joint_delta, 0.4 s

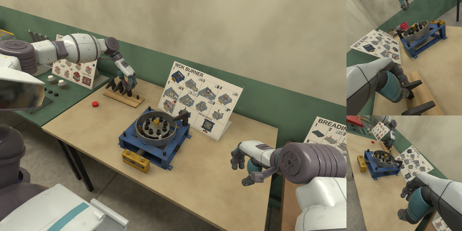R joints 137 101 -94 129 100 -65 -7, 504 -428 241, -1 -1 -100, 82 58 -1, 36, tips 21 30 153, 34 86 154, 9 87 154. L joints 121 43 -103 58 135 -73 -85, 864 322 89, 0 0 -100, -1 100 0, 5, tips 22 -45 153, 34 -70 154, 9 -70 155. Torso joints 391. Base. Camera 102 -351 768, 67 30 -68, 46 -88 6

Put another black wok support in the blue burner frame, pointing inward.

R500501500501500500500501t500500500i500499500 L509504504507496493510495t502480493i498509497m499510495 B500500500
